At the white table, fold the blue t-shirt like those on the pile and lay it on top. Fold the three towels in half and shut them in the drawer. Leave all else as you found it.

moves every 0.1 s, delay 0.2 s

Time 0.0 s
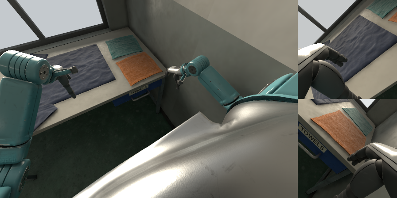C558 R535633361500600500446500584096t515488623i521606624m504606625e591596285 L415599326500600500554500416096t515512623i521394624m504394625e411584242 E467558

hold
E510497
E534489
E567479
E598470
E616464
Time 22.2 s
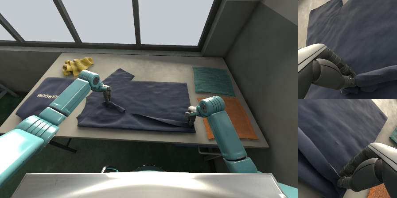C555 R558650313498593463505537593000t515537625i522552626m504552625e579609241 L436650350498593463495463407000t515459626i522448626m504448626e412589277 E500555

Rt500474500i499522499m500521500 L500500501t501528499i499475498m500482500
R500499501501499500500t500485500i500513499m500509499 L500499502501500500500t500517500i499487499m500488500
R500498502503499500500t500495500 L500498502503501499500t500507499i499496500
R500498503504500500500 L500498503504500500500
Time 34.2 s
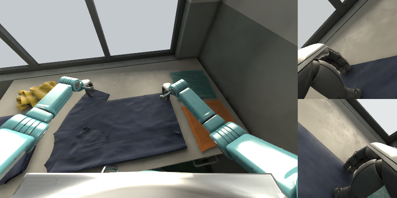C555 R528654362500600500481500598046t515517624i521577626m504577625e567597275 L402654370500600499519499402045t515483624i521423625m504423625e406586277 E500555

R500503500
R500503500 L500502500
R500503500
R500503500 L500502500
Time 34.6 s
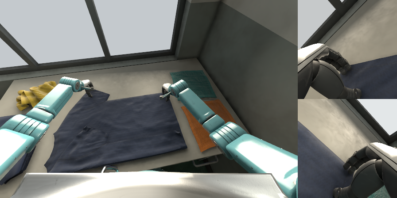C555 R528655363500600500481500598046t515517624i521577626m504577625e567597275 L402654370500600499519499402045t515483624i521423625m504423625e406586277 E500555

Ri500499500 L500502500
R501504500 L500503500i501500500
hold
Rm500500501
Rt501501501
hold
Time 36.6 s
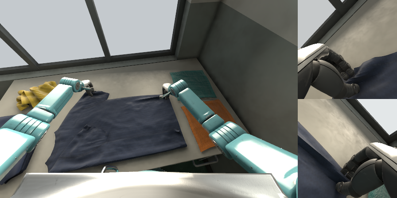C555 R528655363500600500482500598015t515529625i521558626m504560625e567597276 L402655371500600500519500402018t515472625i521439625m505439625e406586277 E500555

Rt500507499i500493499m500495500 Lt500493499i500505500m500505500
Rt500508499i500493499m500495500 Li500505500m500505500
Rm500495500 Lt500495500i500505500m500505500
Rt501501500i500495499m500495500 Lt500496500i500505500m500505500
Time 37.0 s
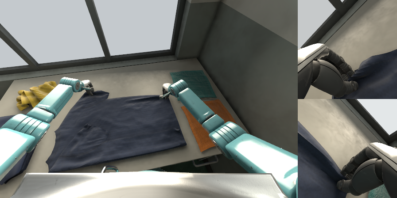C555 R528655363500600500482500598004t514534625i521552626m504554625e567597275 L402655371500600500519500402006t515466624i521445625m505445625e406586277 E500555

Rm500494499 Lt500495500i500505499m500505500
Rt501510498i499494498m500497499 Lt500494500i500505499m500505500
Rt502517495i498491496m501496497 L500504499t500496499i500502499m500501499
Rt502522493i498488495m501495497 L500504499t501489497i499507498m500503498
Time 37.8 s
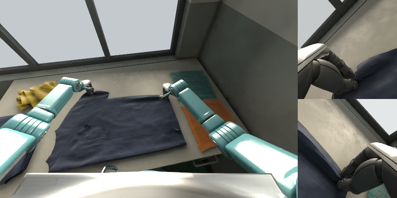C555 R528654363500600500482500598001t515534625i521549625m504551626e567597276 L402655371500600500519500402000t515464625i521450626m504451625e407586278 E500555

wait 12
L499505499
hold
L499504499
hold
hold
R501502499500500500500 L499497499501500500500
R501500499501500500500 L499490498
R501498499502500501500 L500483497502500500500
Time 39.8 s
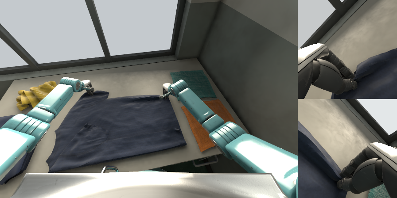C555 R528654363500600500482500598001t515534625i521549625m504551626e567597275 L403655370500600500519500402000t514464625i519450625m504452625e407586278 E500555

R501496498502500501500 L501480496502500501500
R501494498502500500500 L501479495502500501500
R500494498502500500500 L502479493502500500500
R500494497502500501500 L502478490502500500500
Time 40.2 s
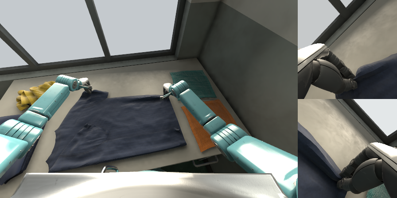C555 R528653362499600503482497598001t514534625i521549625m504551626e568598274 L403647369499600502519503402000t514464625i519450625m504452625e402587273 E500555

R501494496502500501500 L502478488502500500500
R501493496503500500500 L503478486502500500500
R501493496503500500500 L503478483502500501500
R501494494502500501500 L503478480503500501500
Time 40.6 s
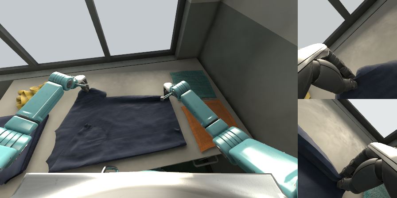C555 R529650361499600506482494598001t514534625i521549625m504551626e570599272 L404638364499600506519506402000t514464625i519450625m504452625e396587267 E500555

R501494494502500501500 L504479478503501500500
R502494493503500500500 L505480476502501500500
R502494493503500500500 L506481473502500500500
R502494492503500501500 L506483471503500500500
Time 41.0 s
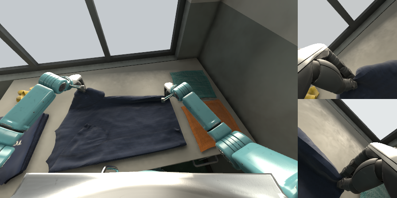C555 R529647359498599510482490598001t514535625i521549625m504551626e572601268 L405628356498599510518511402000t514464625i519450625m504452625e389586258 E500555

R502495491503500501500 L506485469503500501500
R502496491503500500500 L506487467502500501500e483488474
R501497490503499500500 L507489466502500500500
R501497490503499501500 L507492465503500500500
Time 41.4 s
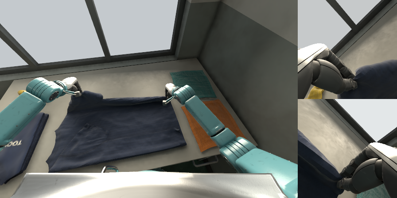C555 R530645355497599515482485597001t514535625i521549625m504551626e575603264 L408621343497599515518515403000t514464625i519450625m504452625e383583248 E500555

R502497490503500501500 L507495463503500500500
R502498490 L507497463502500501500
R502499490503500500500 L507500464502500501500
R502500490503500500500 L507503465502500501500
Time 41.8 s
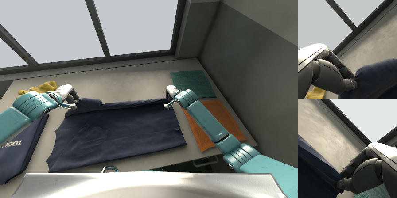C555 R530644351496598519481481596001t514535625i521549625m504551626e577605259 L411618328497598519518520404000t514464625i519450625m504452625e377578235 E500555

R502501491503500501500 L507505465503500500500
R502502491503500501500 L506508466503500500500e501494468
R502502491503500501500 L506512468502500501500e504498468
R501502492503500500500 L506514470502500501500e509502467
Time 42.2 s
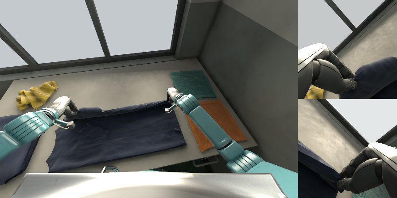C555 R531644347495597523482477595001t514535625i521549625m504551626e579606254 L414619313496597524518524405000t514464625i519450625m504452625e375574222 E500555

R501504492503500500500 L505515472503500501500e513503466
R502504493 L505517474503500500500e515504467
R502504493502500501500 L505519476502500500500e516505469
R501505495503500501500 L504520479502500501500e518506472
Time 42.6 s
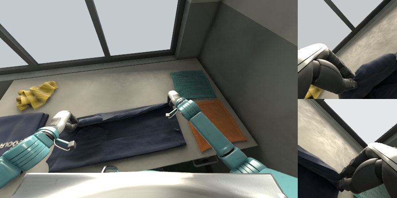C555 R532645344495596527482472594001t514535625i521549625m504552626e581608248 L416625300495596528518528406000t514464625i519450626m504452625e378574208 E500555

R501506495503500500500 L503521482502500501500e519506475
R501506495503500500500 L503521485502500500500e519506478
R501506496 L502521487503500500500e520507482
R500505497502500501500 L502522489e519508484
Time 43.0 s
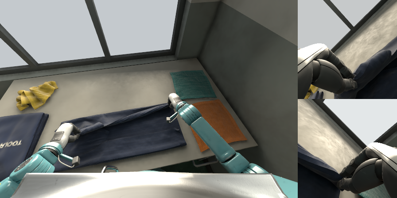C555 R532647342494595531482469593001t514535625i521549625m504552626e581608244 L418633292494595531517531407000t514464625i519450626m504452625e386576195 E500555

R500506498502500501500 L502521491502500500500e518508487
R500506498502500500500 L501520494502500501500e518509490
R501505499502500500500 L501519495502500501500e517509492
R500504499502500500500 L501518497502500500500
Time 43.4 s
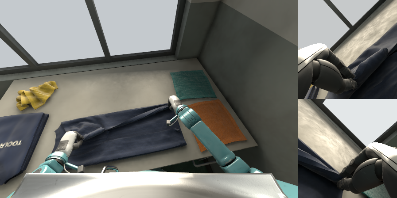C555 R533649340493594534482466592001t514535625i521549625m504552626e581609241 L418642288494594534517535408000t514464625i519450626m504452625e394579188 E500555

R500504499502500501500 L500516498t503480493
R500503500 L500510499
hold
hold
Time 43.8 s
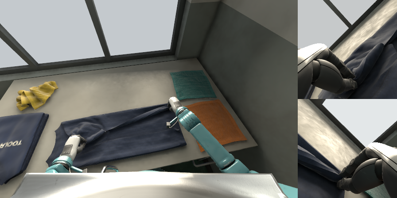C555 R533651340493593536482463591001t514535625i521549625m504552626e580609239 L419649286493593536517537409000t514464625i519450626m504452625e401583185 E500555

R500500500
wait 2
R500500500500500499500
Rt502512496i500496498m500500498 Lt502488496i502506498m500498499
R500499500499500500500t501494499i501514502m500511499 L499499501t501507499i502486502m500485501
R500499500498500500500t500480499i500530501m500524500 L499499501499499500500t501522500i502473501m500474501
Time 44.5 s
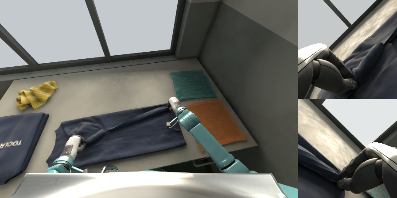C555 R533651340493593536482463591001t515535625i521549625m504552626e580609239 L419650286493593536517537409000t514464625i519450626m504452625e401584185 E500555

R500498501495500499500t500477499m500528500 L500497502495499499500t500525500i501473500m501471500
R499496501492500498500t500482499i499521498m500519499 L500496503492500498500t500519500i500483499m501481499
R499495502490500498500t500493500m500509499 L500496503490501498500t500508499i500491498
R499495502489500498500i500503499 L500496503489499498500t500502499i500496499m500497500
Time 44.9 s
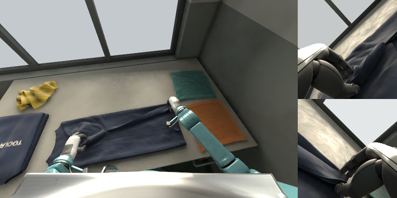C555 R533651340494594533482467593036t515520625i521571628m504572626e580609241 L419649287493594533518534408036t515479625i521428627m504429626e398583187 E500555

R500495502489499498500 L502495505489495498500
R499494502488498497500 L504494507488492497500
R498494502487498497500 L504493508487490497500
R497493502487498498500 L504493508487490496500
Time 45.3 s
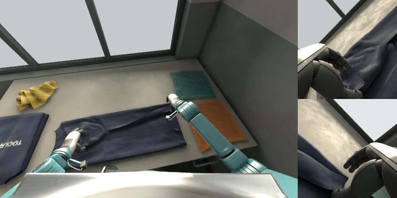C555 R532649340497598518481482596052t515513625i521580626m504581625e581607249 L419647288496598518522519404052t515487624i521420625m504420625e389581196 E500555

R498494502487499497500 L503494508488490496500
R498494502487499497500 L504494508488489495500e503515526
R497494502488498497500 L504494508488489495500
R498494502489498497500 L503494508489490495500
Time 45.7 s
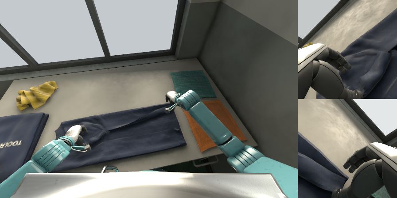C555 R532646340501600499478501598052t515513625i521580626m504581625e580604258 L421645290500600500536500407052t515487624i521420625m504419625e389587207 E500555

R499496501492499498500 L502496505493494496500
hold
L500500499500500500500
hold
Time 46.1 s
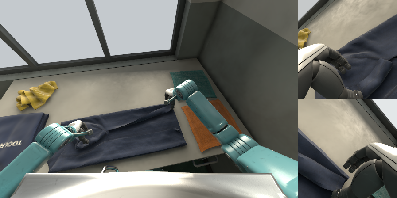C555 R531644340505598483476517596052t515513625i521580626m504581625e576601266 L422642293508599485548483414052t515487624i521420625m504419625e391593216 E500555

R499501501 L499501500
R496501502496500499500 L494501500496502498500
R493501503492500499500 L490502499492504496500
R492502504491500499500 L489505498491504496500
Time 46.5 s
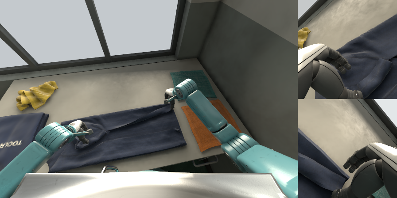C555 R531644340505598483476518595052t515513625i521580626m504581625e576601267 L422642293508599485548483414052t515487624i521420625m504419625e391593216 E500555

R494506502493501498500 L492508497493503496500
R497511499496500499500 L497512495
R500515495 L502515491
R503513487500500500500 L507511486500500500500
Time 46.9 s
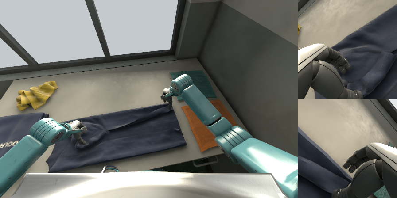C555 R528645341507596472477529593052t515513625i521580626m504581625e571599272 L419644291513596474542471414052t515487624i521420625m504419625e387590218 E500555

R506506481 L509504481
R508502476 L511500479
R508502475e517507482 L512500477
R508501475 L512500476
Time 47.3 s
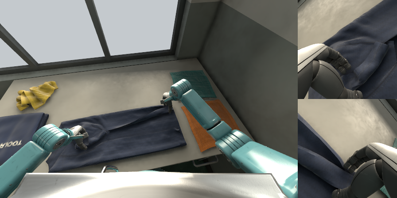C555 R529650336507595471477530593052t515513625i521580626m504581625e573601268 L421649286513595473541470414052t515487624i521420625m504419625e388590214 E500555

R507500475 L512500475
R507500475 L511500475
R507500476 L511500476
R507499479 L510500482e501495489
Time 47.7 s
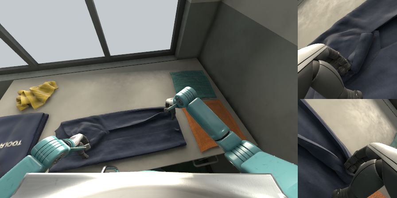C555 R532650326507595471477530593052t515513625i521580626m504581625e579604260 L426648276513595473541470414052t515487624i521420625m504419625e390588206 E500555

R506498482 L508499488
R507493485501498500500 L507497494504502502500
R507487488503497501500 L507494499509505504500
R508484490504495501500 L508492502511508505500
